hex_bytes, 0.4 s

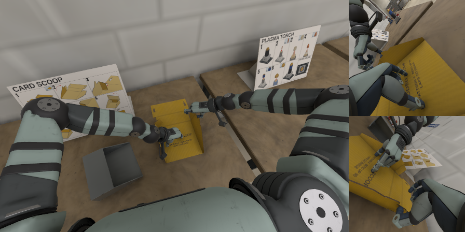R 90 602 381, -26 95 15, -96 -27 10, 29, tips 15 11 90, 13 70 91, 5 36 63, -8 34 55. L 3 653 262, 1 100 1, -85 1 -53, 49, tips 12 4 104, 12 -79 106, 5 -37 61, -9 -34 54. Base. Head -13 58. Camera 666, 0 85 53, 100 0 0

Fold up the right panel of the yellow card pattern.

8A397B83C7E78837809CD7EC7F37FB80080080080080080080080080080080080080080080060C800800800800800800800800800800800800800800800800800
